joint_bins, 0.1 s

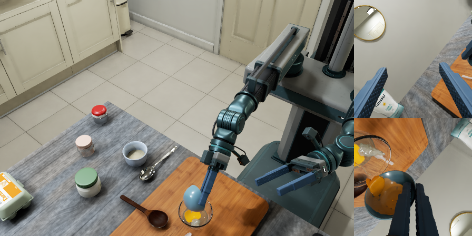R joints -6 66 49 12 -33 46, 760 -75 156, 83 19 -53, 34 59 73, 7. L joints 0 3 15 86 -25 55, 684 69 275, 90 -43 -3, -35 -69 -63, 80. Torso joints 574. Camera 1159 169 920, -56 -46 -69, -63 78 -1

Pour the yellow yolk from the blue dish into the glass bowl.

127 127 127 120 130 131 0 128 128 128 128 128 128 255 128
